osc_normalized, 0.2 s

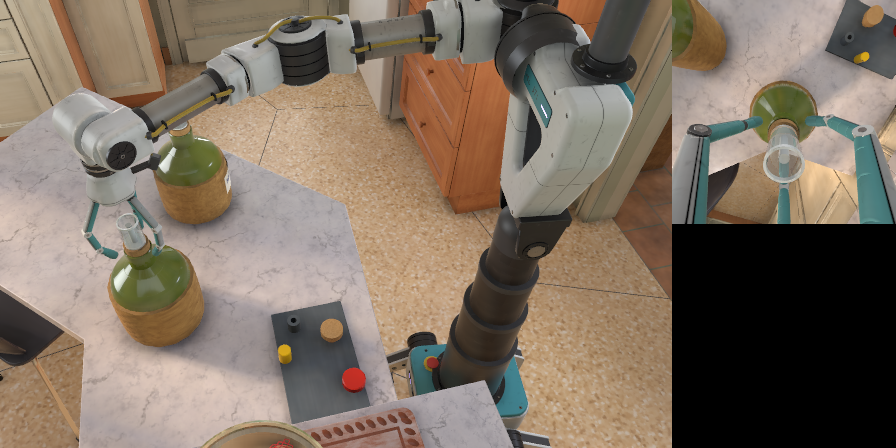R 743 -41 258, 0 0 -100, 0 100 0, 74, tips 0 -44 200, 38 22 200, -38 22 199. Base. Camera 415 687 1137, -5 -65 -76, -100 8 0

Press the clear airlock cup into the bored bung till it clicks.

[0.001, -0.001, -0.104, 0.000, 0.000, 0.000, 0.15, 0.000, 0.000, 0.000, 0.000, 0.000, 0.000, 0.000, 0.000, 0.000, 0.000, 0.000, 0.000]
